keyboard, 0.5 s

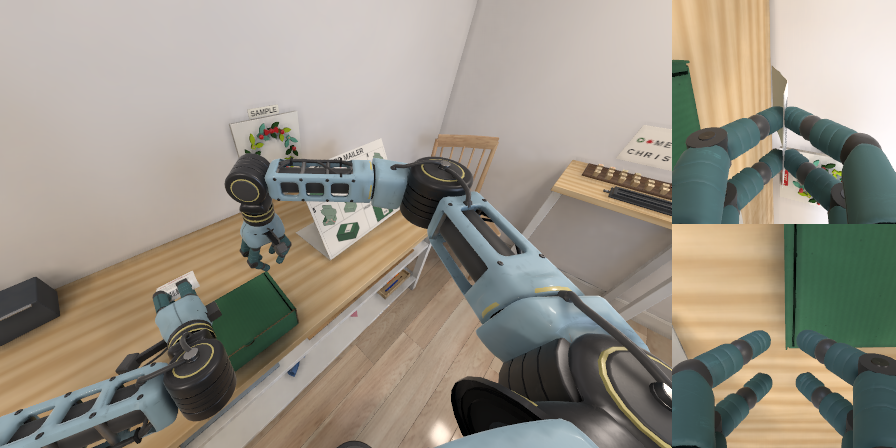R -160 406 360, -7 99 8, -76 0 -65, 17, tips 18 -17 131, 19 17 131, -19 17 131, -19 -17 131. L -310 394 249, -65 28 71, -19 -96 21, 0, tips 19 5 130, 19 -5 130, -19 -5 131, -19 5 131. Base. Camera 1371, 0 64 77, 100 0 0

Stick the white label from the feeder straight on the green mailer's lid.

R> x1 L> d60 s10 e1
